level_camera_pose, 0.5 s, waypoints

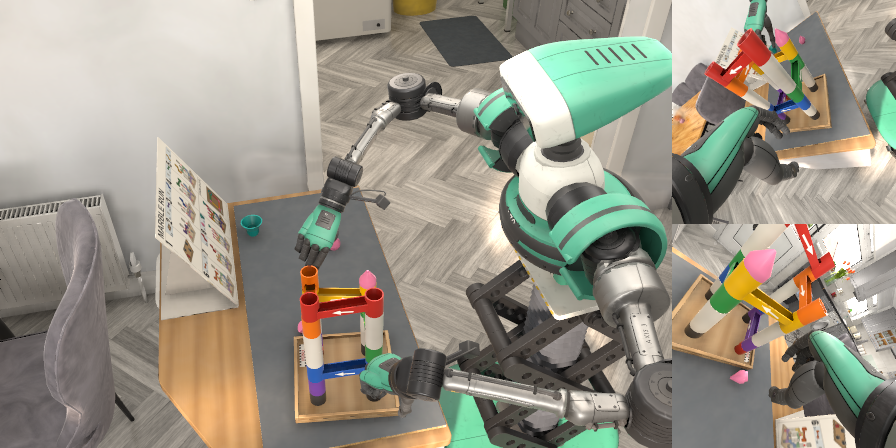R -83 1025 1069, -30 95 -7, -26 -15 -96, 30, tips 15 15 124, 15 76 125, 6 44 74, -10 40 66, -21 39 59. L 63 1008 707, -1 100 0, 51 0 -86, 46, tips 15 -16 124, 24 -77 125, 7 -77 125, -10 -40 66, -22 -39 60. Base. Camera 1942, -2 64 76, 100 4 0
R479756517470595493474485404030t500500500i500500500m500500500r500500500l500500500 L516752427499600500551500414046t500500500i500500500m500500500r500500500l500500500 B500500500

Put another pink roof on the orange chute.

R477777519453577457530468410026t501503501m501500500r500499500l500500501 L516752427500600499551500414047i500501500
